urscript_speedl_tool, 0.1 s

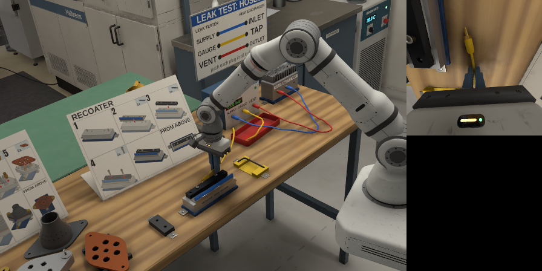R -43 903 1263, 0 100 -1, -76 1 64, 5. Base. Camera 920, -5 52 85, 100 9 0

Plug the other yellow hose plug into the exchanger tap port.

speedl(in_tool([-0.005, 0.041, 0.021, 0.02, 0.02, 0.21]), a=5)
rq_move(186)
set_base([0.000, 0.000, 0.00])
